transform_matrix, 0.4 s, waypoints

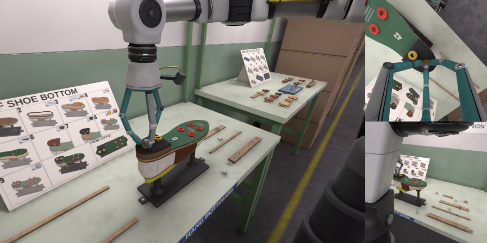R 508 162 209, 0 0 -100, 8 100 0, 17, tips 0 -15 199, 13 7 200, -13 8 200. Base. Camera 242 495 482, 39 -80 -45, -89 -46 5
matrix: -0.996 0.085 0.003 0.508 0.085 0.996 0.004 0.162 -0.003 0.004 -1.000 0.209; gripper: 0.017; thumb: 0.000 -0.015 0.199; index: 0.013 0.007 0.200; middle: -0.013 0.008 0.200
base: 0.000 0.000 0.000

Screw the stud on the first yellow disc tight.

matrix: -0.954 -0.301 -0.001 0.508 -0.301 0.954 0.004 0.162 -0.001 0.004 -1.000 0.209; gripper: 0.020; thumb: 0.000 -0.016 0.199; index: 0.015 0.008 0.200; middle: -0.015 0.008 0.199
